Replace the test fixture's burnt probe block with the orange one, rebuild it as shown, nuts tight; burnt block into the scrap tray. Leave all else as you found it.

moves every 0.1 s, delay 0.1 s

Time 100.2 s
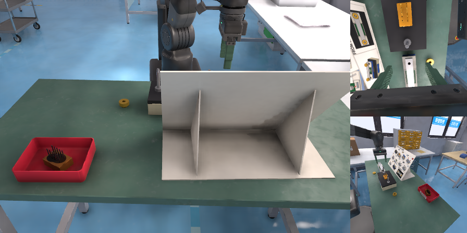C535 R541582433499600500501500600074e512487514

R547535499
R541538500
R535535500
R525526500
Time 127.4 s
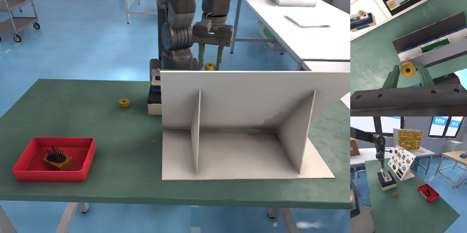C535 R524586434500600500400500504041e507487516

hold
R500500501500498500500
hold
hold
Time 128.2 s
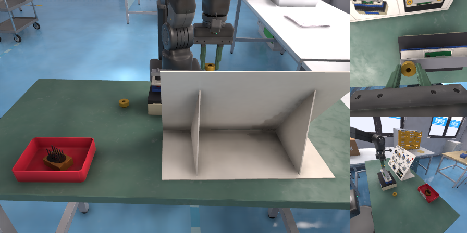C535 R524586434500600500400500501032e507487516

R499500500500546500500
R499500500501557500500
R499500500501559500500
R499500500500559500500
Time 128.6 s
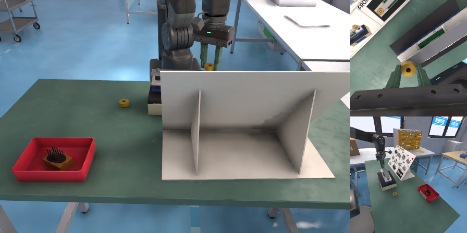C535 R524586434500600500436500577032e507487516

R499500500500559500500
R499500500500559500500
R499500500500559500500
R499500500501559500500
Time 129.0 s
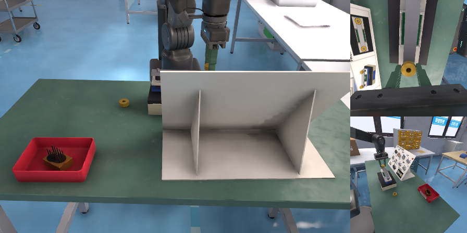C535 R524586434500600499507501600032e507487516

R499500501501559500500
R499500501500559500500
R499500501500559500500
R499500501501559499500
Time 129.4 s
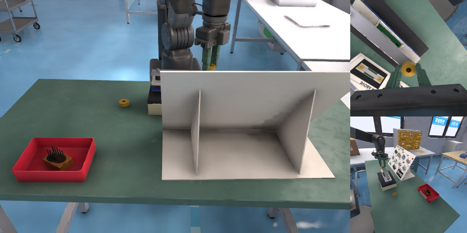C535 R524586434500600499581501558032e507487516

R499500501501559499500
R499500501500559499500
R499500501500559499500
R499500501501559499500
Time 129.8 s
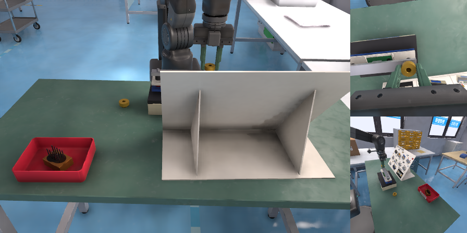C535 R524586434499600499597500475032e507487516

R499500501500558499500
R499500501500558499500
R499500501500559499500
R500500501500559499500
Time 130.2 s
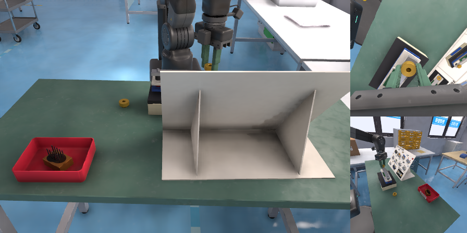C535 R524586434500600500543500410032e507487515

R500500501500559499500
R500500501500559499500
R500500500500555500510
R499500500500534500509
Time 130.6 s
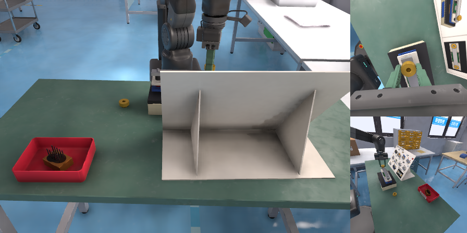C535 R524586434499600500460500408032e507487515

R499500500500512499500
hold
R500499500500500500500
R500499501
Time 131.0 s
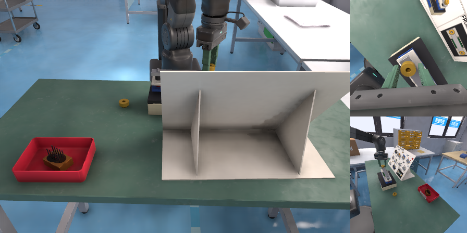C535 R524586434500600500450500413041e507487515

hold
hold
hold
R500500500500476500500
R500500500500451500500
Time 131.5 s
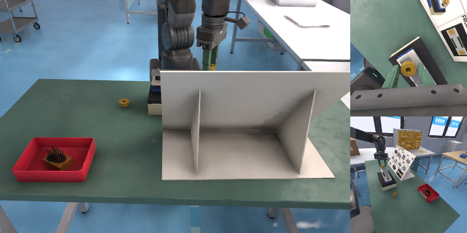C535 R524586434500600500473500404041e507487515

R500500501499442500500
R500499501499442500500
R499499501500441500500
R499500500500441500500
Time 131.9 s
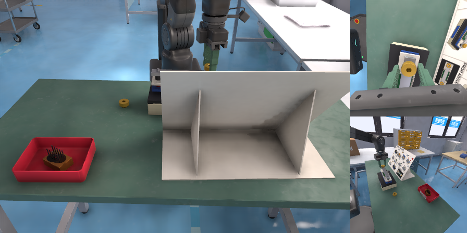C535 R524586434500600500556500417041e507487516

R500500500500442500500
R500499500500442500500
R500499501500441500500
R500500501500441500500
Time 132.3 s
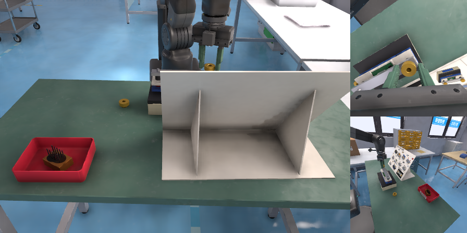C535 R524586434500600500599500490041e507487516

R500500501500441500500
R499500500500441500500
R499499500499442500500
R500499500499442500500
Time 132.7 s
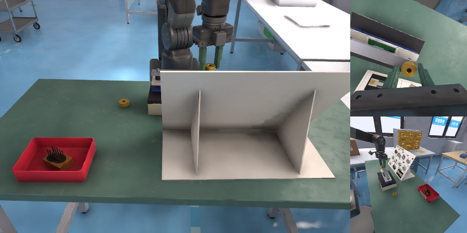C535 R524586434500600500572500569041e507487515

R500500501500441500500
R500500501500441500500
R499500500499442500500
R499499500499442500500
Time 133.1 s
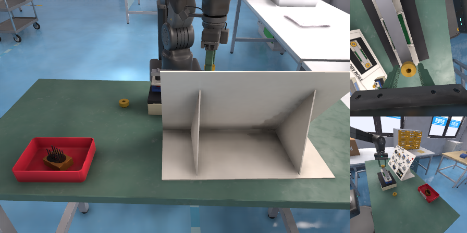C535 R524586434500600500504500600041e507487515

R500499501500441500500
R500500501500441500500
R500500501499441500500
R500500500499442500500
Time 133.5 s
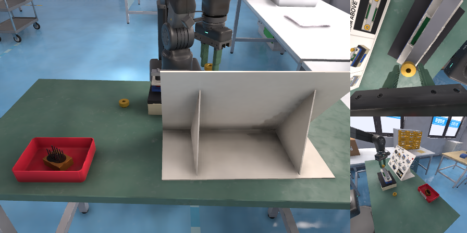C535 R524586434500600500426500567041e507487515

R500499500499442500500
R499500500500445500481
R499499501500465500500
hold
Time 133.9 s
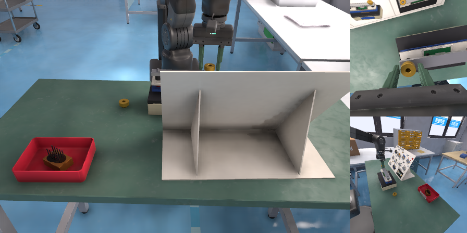C535 R524586434500600500400500499032e507487515

R499499501
R499499501500504500500
R499499501500524500500
R499499501500546500500
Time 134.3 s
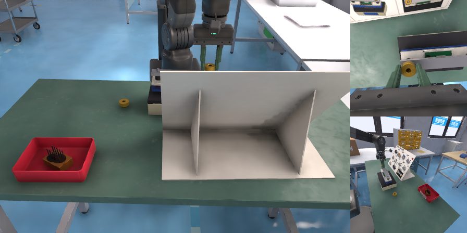C535 R524586434500600500403500523032e507487515

R499499501500557500500
R499499501500559500500
R499499501500559500500
R499499501501559500500
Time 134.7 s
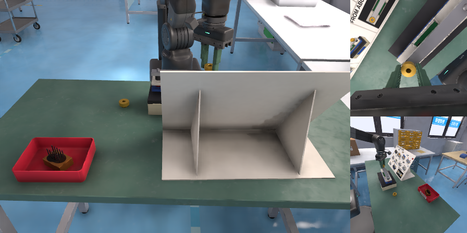C535 R524586434500600499445501584032e507487516

R499499501501558500500
R499499501500558500500
R500499501501559500500
R500499500501559500500
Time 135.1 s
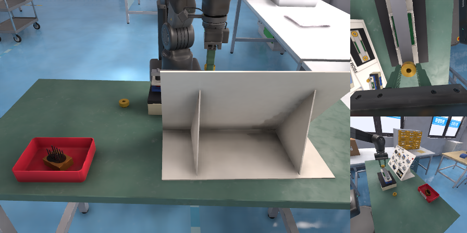C535 R524586434500600499539501592032e507487516

R499499500500559500500
R499499500500559499500
R499499500501559499500
R499499500501558499500
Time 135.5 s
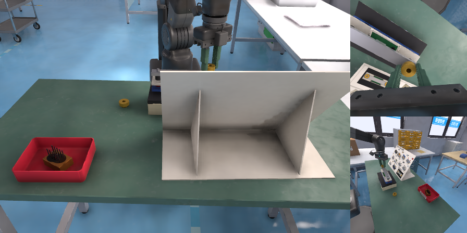C535 R524586434499600500592501539032e507487515

R499499500500558499500
R499499500500559499500
R499499500500559499500
R499499500500559499500
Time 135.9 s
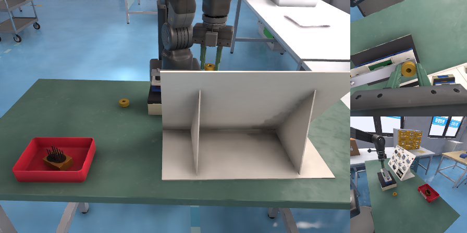C535 R524586434499600500589500455032e507487515

R499499500500559499500
R499499500500559499500
R499499500500559499500
R499499500500558500500
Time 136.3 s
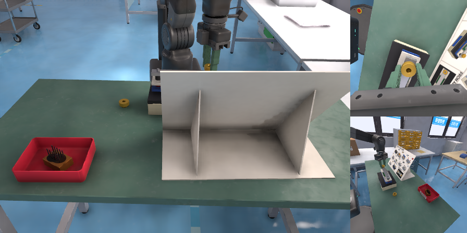C535 R524586434500600500522500403032e507487515

R499499500500558500500
R499499500500555500510
R499499501500535500509
R499499501500513500500
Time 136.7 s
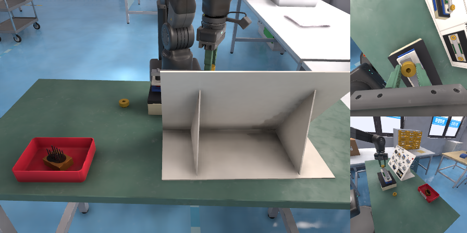C535 R524587434500600500452500412032e507487515

hold
hold
hold
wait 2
R500500500500476500500
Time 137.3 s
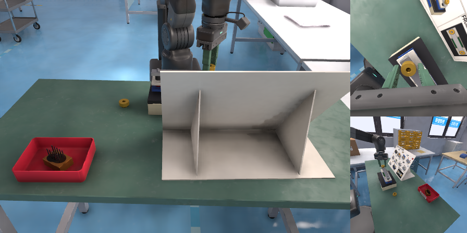C535 R524586434500600500451500413041e507487515

R500500500500451500500
R499500500500442500500
R499499501500442500500
R500499501500441500500
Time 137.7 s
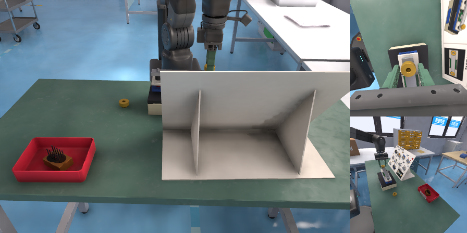C535 R524586434500600500516500401041e507487515

R500500501500441500500
R500500500500441500500
R500500500500442500500
R500499501500442500500
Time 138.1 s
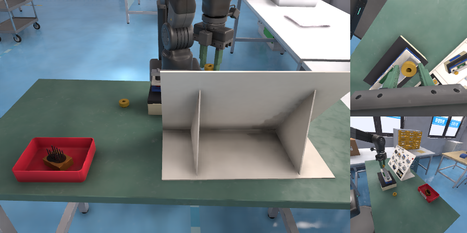C535 R524586434500600500591500458041e507487515

R499499501500441500500
R499500501500441499500
R500500500500441500500
R500500500499442500500
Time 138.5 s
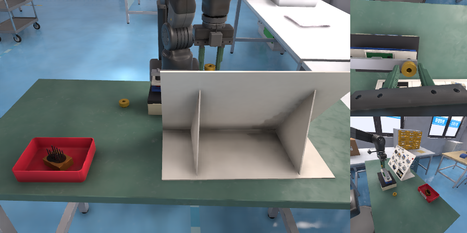C535 R524587434500600500594500533041e507487515

R500499500499442500500
R499499501500441500500
R500500501500441500500
R500500500500442500500
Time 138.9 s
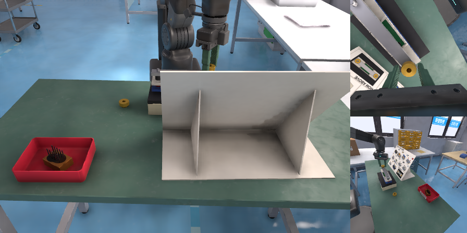C535 R524586434500600500525500597041e507487515

R500499500499442500500
R499499501499441500500
R499500501500441500500
R500500500500441500500
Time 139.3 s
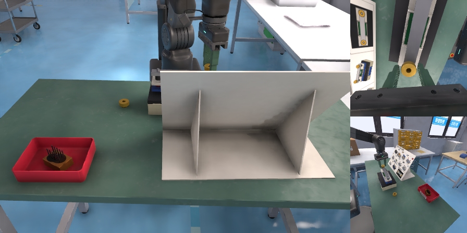C535 R524586434500600500451500587041e507487515

R500500500499441500500
R500499501499442500500
R500499501500446500481
R500500500500466500500
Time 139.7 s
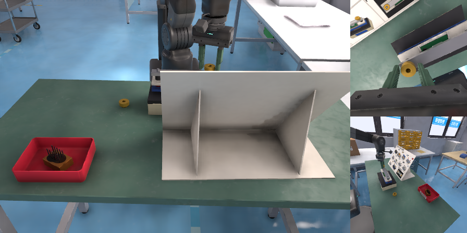C535 R524586434500600500401500510041e507487515

R499500500500487500500
hold
R499499501
hold
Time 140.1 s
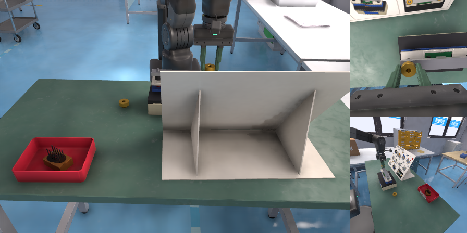C535 R524587434500600500400500499032e507487515

R499499501500504500500
R499499501500524500500
R499499501500547500500
R499499501500557500500
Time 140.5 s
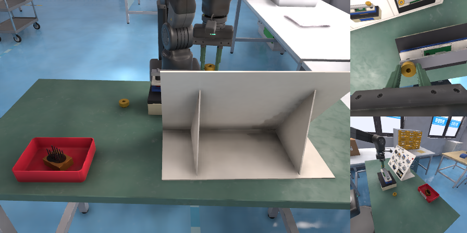C535 R524587434500600500406500533032e507487515

R499499501500558500500
R499499501500559500500
R500499501500559500500
R500499501500559500500
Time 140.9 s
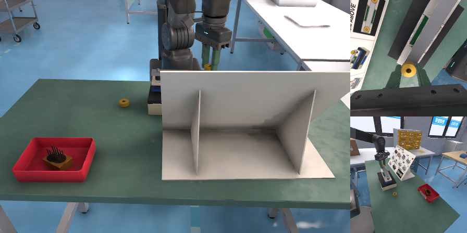C535 R524587434500600499475500597032e507487515

R500499501501559500500
R500499501501558500500
R500499500501558499500
R500499500500559499500
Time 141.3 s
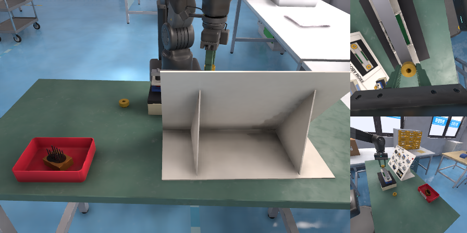C535 R524587434500600499549501587032e507487515

R500499500500559499500
R500499500500559499500
R499499500500559499500
R499499500500559499500
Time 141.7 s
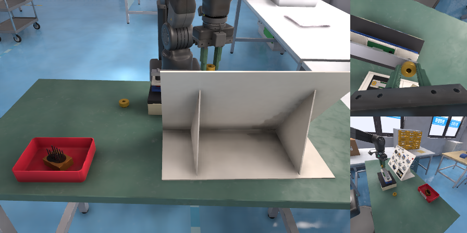C535 R524587434499600500600501507032e507487515

R499499500500558499500
R499499500500558499500
R499499500500559499500
R499499500500559499500
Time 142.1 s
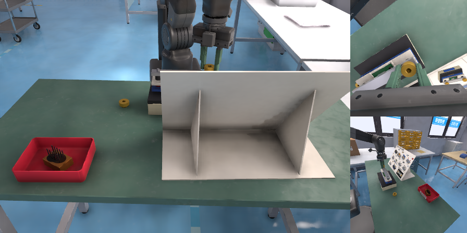C535 R524587434499600500577501437032e507487515

R499499500500559499500
R499499500500559499500
R499499500500559499500
R499499500500559500500
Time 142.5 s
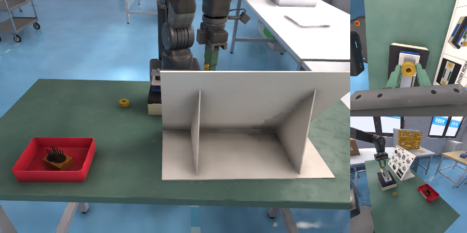C535 R524587434500600500501500400032e507487515

R499499500500554500510
R499499501500534500509
R499499501500513500500
hold
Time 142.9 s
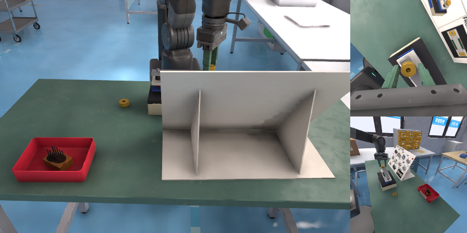C535 R524587434500600500451500413042e507487515

hold
hold
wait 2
R499500500500476500500
R499500500500451500500
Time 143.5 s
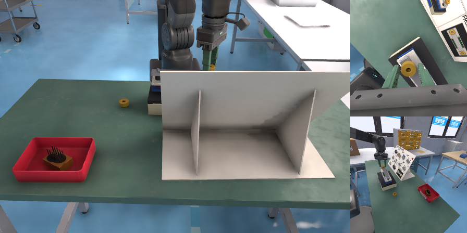C535 R524587434500600500463500407041e507487515

R500500500499442500500
R500499501499442500500
R500499501500441500500
R500500501500441500500
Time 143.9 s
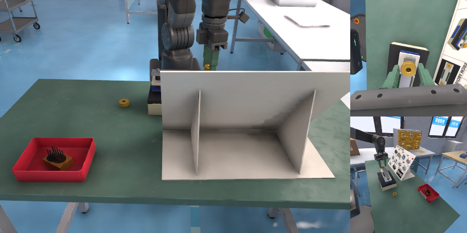C535 R524587434500600500547500412041e507487515

R500500500500442500500
R499499501500442500500
R499499501500441500500
R500500500500441500500
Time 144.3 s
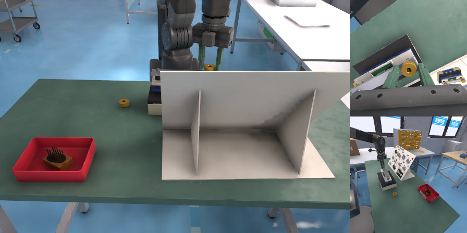C535 R524587434500600500598500479041e507487515

R500500500500441500500
R500500500500441500500
R499499501499442500500
R499499501499442500500
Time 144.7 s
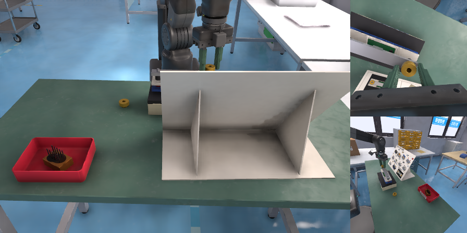C535 R524587434500600500579500561041e507487515

R500499501500441500500
R500500500500441500500
R500500500499442500500
R499500501499442500500
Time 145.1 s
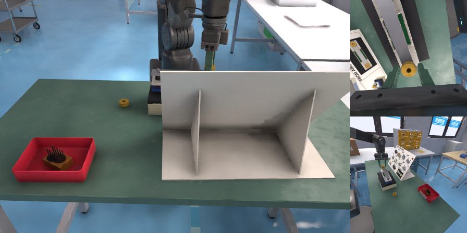C535 R524587434500600500493500600041e507487515

R500499501500441500500
R500500500500441500500
R500500500499441500500
R499499501499442500500
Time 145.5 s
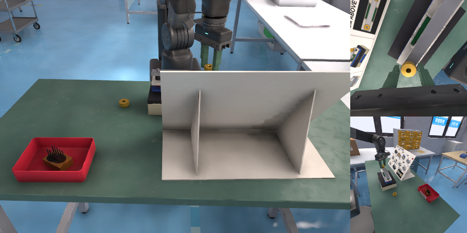C535 R524587434500600500426500567041e507487515

R500499501500442500500
R500500500500445500481
R500500500500465500500
hold
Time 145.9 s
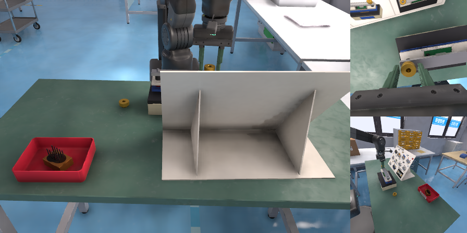C535 R524587434500600500400500499033e507487515

hold
R499499501499504500500
R499499501500522500500
R499499501500543500500
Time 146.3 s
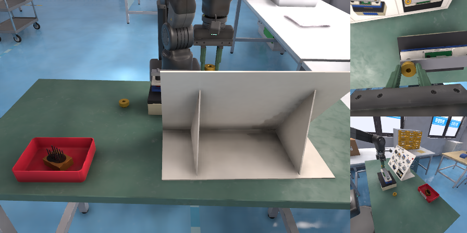C535 R524587434500600500402500521032e507487515

R499500501500553500500
R499500501500555500500
R499500501500555500500
R499500501500554500500
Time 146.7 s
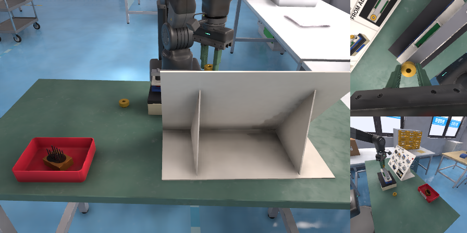C535 R524587434500600500448500585032e507487515

R499499501500554500500
R500499501500555500500
R500499501500555500500
R500499500500554500500
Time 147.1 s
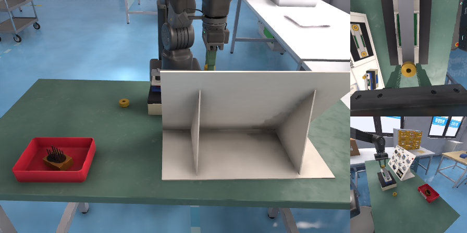C535 R524587434500600500516501599032e507487515

R499499500500554500500
R499499500500555499500
R499499500500555499500
R499499500501554499500
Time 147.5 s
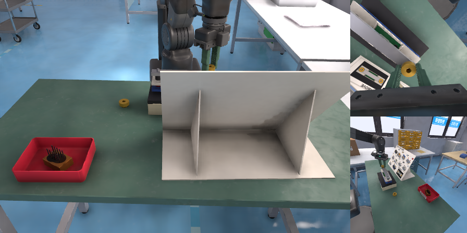C535 R524587434500600499583501556032e507487515

R499499500501554499500
R499499500500555500500
R499499500500555500500
R499499500500555500500
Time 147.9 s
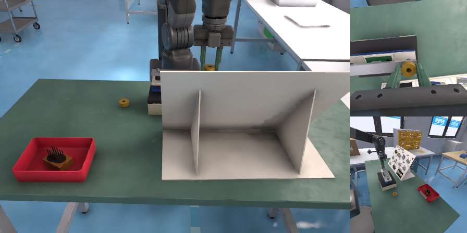C535 R524587434500600500598500479032e507487515

R499499500500554500500
R499499500500554500500
R499499500500555500500
R499499500500555500500
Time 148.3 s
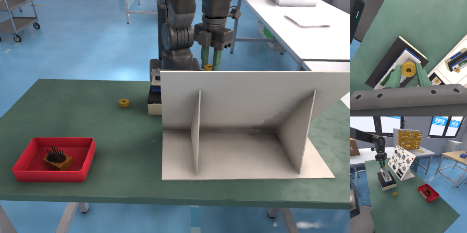C535 R524587434500600500552500414032e507487515

R499499500500555500500
R499499500500551500500
R499499500500532500500
R499499500500513500500
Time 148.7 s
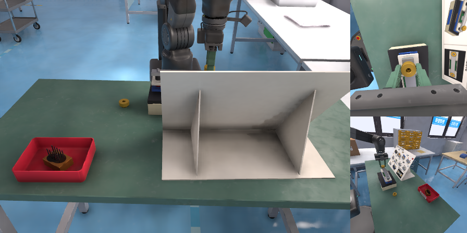C535 R524587434500600500487500401032e507487515

hold
hold
R499499501500501500516
hold
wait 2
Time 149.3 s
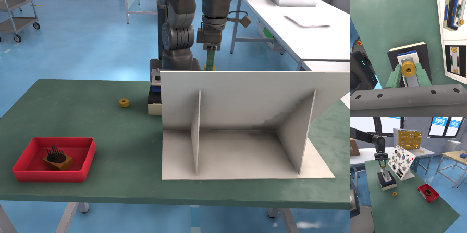C535 R524587434500600500486500401045e507487515

hold
hold
R500500500
hold
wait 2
